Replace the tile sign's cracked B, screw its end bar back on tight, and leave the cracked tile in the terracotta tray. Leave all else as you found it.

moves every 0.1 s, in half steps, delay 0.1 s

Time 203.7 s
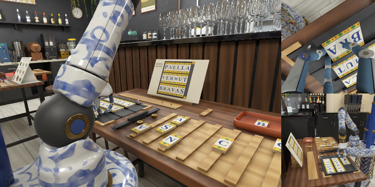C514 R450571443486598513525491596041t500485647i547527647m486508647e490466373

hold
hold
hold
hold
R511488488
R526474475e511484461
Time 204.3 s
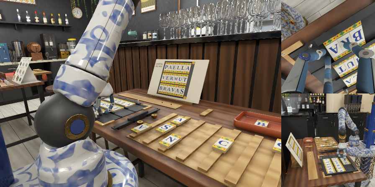C514 R451571442486598513525491596041t500485647i547527647m486508647e490466372

R543464457e515476439
R556464445e511470426
R564474434497500497500e502472424
R571488430492500494500
R574496427489500493500
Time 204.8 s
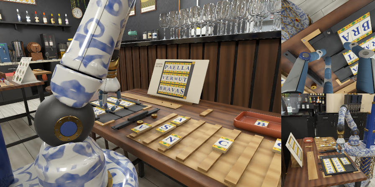C514 R465563429487598513525490596041t500485647i547527647m486508647e492458352

R574498427491500492500
R573500425491500492500e486484441
R575500425492500494500e489488445
R575498425492500494500e487490445
R573498425491500492500e487492450
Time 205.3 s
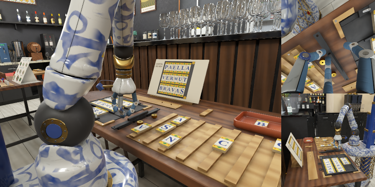C514 R484562410493600507525495597041t500485647i547527647m486508647e488454336

R572500428491500492500e488496455
R567502433492500494500e494500460
R550510451494500495500
R529520470495500497500
R513516488497500497500
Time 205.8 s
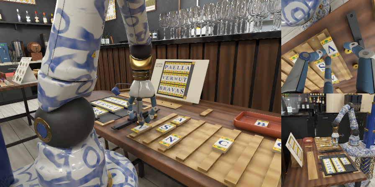C514 R499563395498600502524498597041t500485647i547527647m486508647e487454328

hold
hold
hold
hold
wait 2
R501508502500506500500
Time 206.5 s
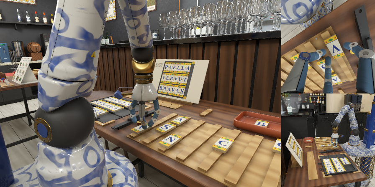C514 R501565393499600501524499597041t500485647i547527647m486508647e487454329

R499514504500510500500
R499522504500508500500
R499524503
hold
R500504500
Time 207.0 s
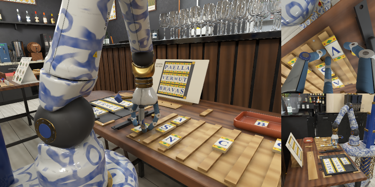C514 R501569394499600501529500596041t500485647i547527647m486508647e489454332

hold
hold
Ri492496500
Ri487493500
hold
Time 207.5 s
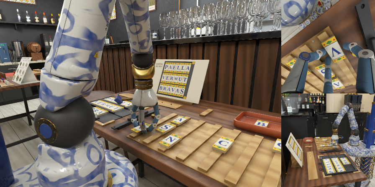C514 R501570394499600501529499596036t500485647i541523647m486508647e489455332

hold
Ri494497500
Ri492495499m501501500
Ri490494498m502501499
Rt500501499i489493497m503501499
Rt500502499i488493497m504502499
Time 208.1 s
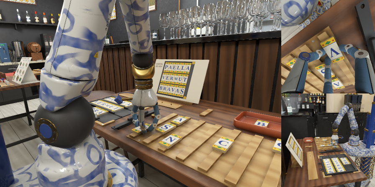C514 R501570394499600501529499596032t500484647i535520647m486507647e489455332

Ri488493496m505503498
Rt500503498i487493496m506504498
hold
R500496500
R498482501
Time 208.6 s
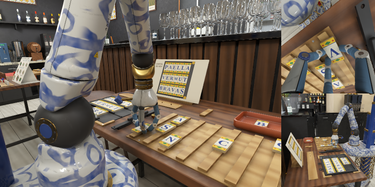C514 R501570394499600501529499596032t500484646i535520646m486508646e489455332

R494466506
R475464522
R455472543500498500500
R439484561
R431494567500496500500
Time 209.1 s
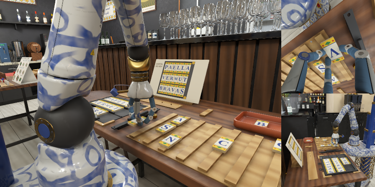C514 R496563399500600501529499596032t500484646i535520646m486508646e484453333

R429498570
R430498572
R429500570503498501500
R429500570503496501500e524522566
R432506565503496501500e521526569
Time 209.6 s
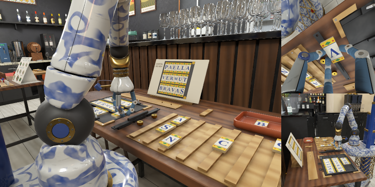C514 R478563416500600500527500596032t500484646i535520646m486508646e487456348

R440514558
R458522540
R476526524502498499500
R491518511
R497506503
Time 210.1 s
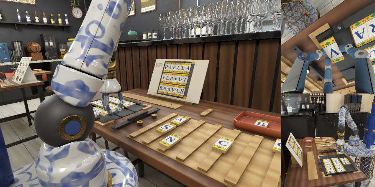C514 R465567429499600500525500597032t500485646i535520646m486508646e491462364

hold
hold
hold
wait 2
R500508500
R500514500
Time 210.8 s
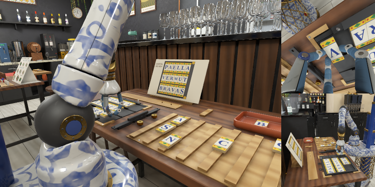C514 R464568430499600501524499597032t500485646i535520646m486508646e491462365

R500516500
R500512500
R500508500
hold
hold
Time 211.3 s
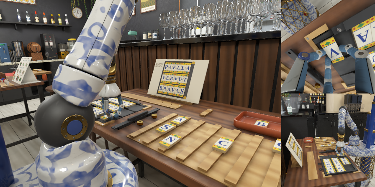C514 R464571430499600501524499597032t500485646i535520646m486508646e491463367

hold
Rt500500502i515509500m501500501
Ri525515498m502500501
Rt500500503i528516497m502499501
Rt500501500i510505498m500499500
Rt500500499i494496501
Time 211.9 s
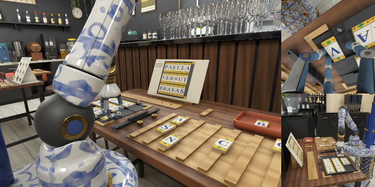C514 R464571430499600501524499597050t500484648i559535645m488508647e491463366

Rt500500498i488493502
hold
hold
Ri497498500
hold
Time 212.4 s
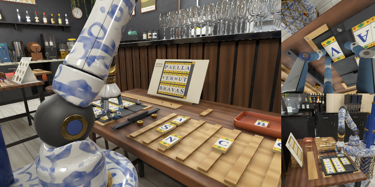C514 R464571430499600501524499597040t500485646i547527647m487507647e491463367

hold
R502498499504500507500
R502498499510500512500
R503498497515500516500
R499498498518500517500
R490500507512500513500
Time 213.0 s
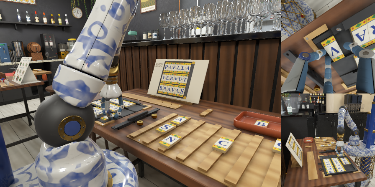C514 R464571430492599507525495597040t500485646i547527647m487507647e493462362

R479500521507500508500
R468500533
R464498534e499516536
R461498537
R465500536
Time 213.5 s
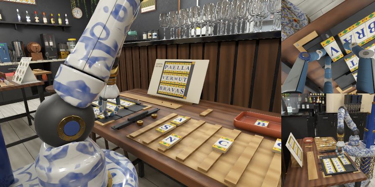C514 R458571435486598513525491596040t500485646i547527647m487507647e495464365

R470500530m500501499
R476500524
R483498518
R487498512
R496498501
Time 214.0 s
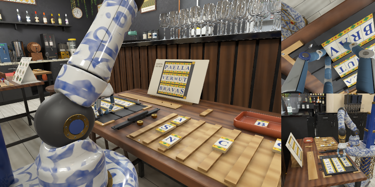C514 R451571443486598513525491596040t500485646i547527647m487508646e492467373

R505498494
R506498494
hold
hold
hold
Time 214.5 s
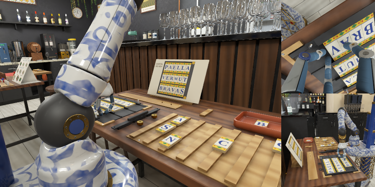C514 R451570442486598514525490596040t500485646i547527647m487508646e492467372

R513486488
R528474475
R549464462
R566464457497500499500e519478431
R583474458495500497500
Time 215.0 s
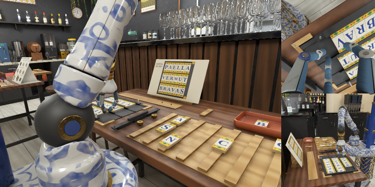C514 R458565437486598514525490596040t500485646i547527647m487508646e493463364

R596488460494500495500
R602498464494500495500
R602500464494500494500
R603500466492500494500e527506465
R602498464494500494500e529508466
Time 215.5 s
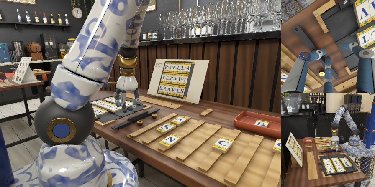C514 R484562427490599510525493597040t500485646i547527647m487508646e499461350

R604498464494500495500
R602498464494500494500
R603500466494500494500
R603500466494500494500
R603498466494500494500
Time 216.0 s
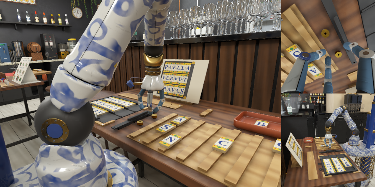C514 R511562418494600506524496597040t500485646i547527647m487508646e505463342

R601498467494500494500e528518481
R599498467494500494500
R593502469496500495500
R568512477496500495500
R540522488
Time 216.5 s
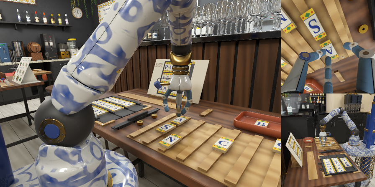C514 R536562409498600502524499597040t500485646i547527647m487508646e512468337

R517516495
R506506498
hold
hold
hold
hold
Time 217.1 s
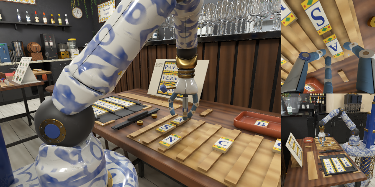C514 R540565408499600501524499597040t500485646i547527647m487508646e515469337

hold
R498510501500502500500
R497520503500504500500
R497524503
R498520501
R500512500
R500504500
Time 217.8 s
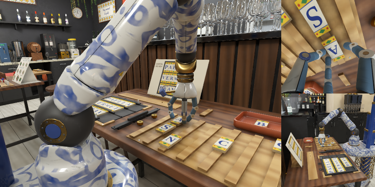C514 R539570408499600501526500597040t500485646i547527647m487508646e516471338

hold
hold
Ri487493500
hold
hold
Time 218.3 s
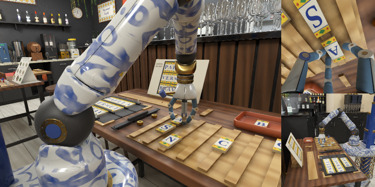C514 R539570408499600501526499597036t500485646i541524647m487508646e516471338

Ri495497500m500500501
Ri494496499
Ri491494499m501500501
Ri490493498m502500500
Ri488492498m503500500
Rt500502500i488492497m504501498
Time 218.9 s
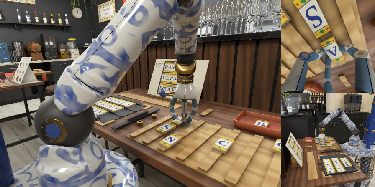C514 R539570408499600501526499597032t500484647i535520647m486507647e516471338

Rt500503500i487492497m505503498
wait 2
R498480501
R490462503e487486491
R461462510e476480497
R431474519e467476508
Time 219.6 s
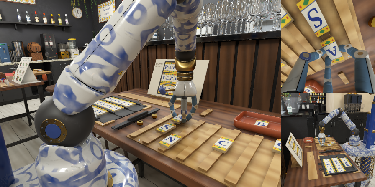C514 R538566408499600501526499597032t500484648i535520647m486507647e515469338

R410486526e463474516
R401494526e465478521
R398500527e468480525
R398500527e468484526
R398498529e469486528
